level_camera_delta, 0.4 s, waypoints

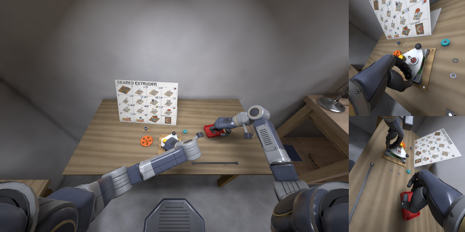R 250 607 370, 0 100 0, -94 0 34, 11, tips 18 28 106, 17 66 107, 6 43 74, -10 40 66, -22 39 59. L -2 664 302, 0 100 0, 69 0 -72, 19, tips 14 -29 124, 24 -62 125, 7 -63 125, -10 -43 56, -22 -41 51. Base. Head 0 50. Camera 734, 0 77 64, 100 0 0

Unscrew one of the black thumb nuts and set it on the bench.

R500500500500500500499t500500500i500500500m500500500r500500500l500500500 L501497499500541500511t500504500i500493500m500494500r500501502l500500500 B500500500
